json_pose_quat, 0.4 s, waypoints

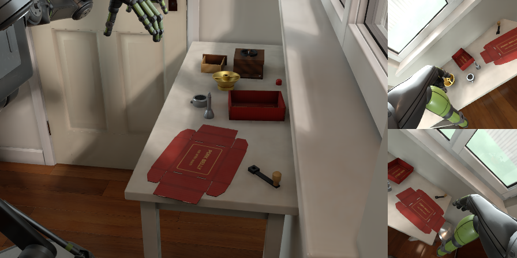R 426 25 362, 0 0 -100, 100 0 0, 96, tips 15 -12 123, 21 106 124, 4 106 125, -13 107 122, -28 104 102. L 351 423 308, 0 0 -100, -100 0 0, 72, tips 15 12 123, 16 -105 124, 6 -44 76, -10 -40 70, -22 -38 62. Base. Camera 720 -895 663, -14 85 -50, 99 17 0
{"right": {"position": [0.426, 0.025, 0.362], "rotation": [0.000, 0.707, 0.707, -0.001], "gripper": 0.096, "thumb": [0.015, -0.012, 0.123], "index": [0.021, 0.106, 0.124], "middle": [0.004, 0.106, 0.125], "ring": [-0.013, 0.107, 0.122], "little": [-0.028, 0.104, 0.102]}, "left": {"position": [0.351, 0.423, 0.308], "rotation": [0.001, 0.707, -0.707, 0.000], "gripper": 0.072, "thumb": [0.015, 0.012, 0.123], "index": [0.016, -0.105, 0.124], "middle": [0.006, -0.044, 0.076], "ring": [-0.010, -0.040, 0.070], "little": [-0.022, -0.038, 0.062]}, "base": [0.000, 0.000, 0.000]}

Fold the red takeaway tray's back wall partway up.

{"right": {"gripper": 0.075, "index": [0.016, 0.106, 0.124], "middle": [0.006, 0.046, 0.090], "ring": [-0.011, 0.044, 0.096], "little": [-0.023, 0.055, 0.102]}, "left": {"gripper": 0.071, "index": [0.016, -0.106, 0.124], "middle": [0.007, -0.043, 0.075], "ring": [-0.010, -0.040, 0.067], "little": [-0.021, -0.039, 0.061]}}
